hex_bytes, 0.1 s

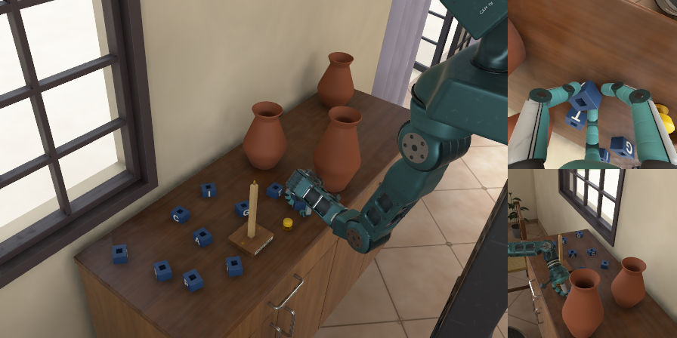R 208 1069 1187, -8 93 37, -74 19 -64, 40, tips 0 -30 153, 22 12 152, -27 15 154. Base. Camera 1094, 3 61 79, 100 -5 0

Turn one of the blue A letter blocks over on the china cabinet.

800800800800800800C848008457EC7FE8037E98537D37E6800800800
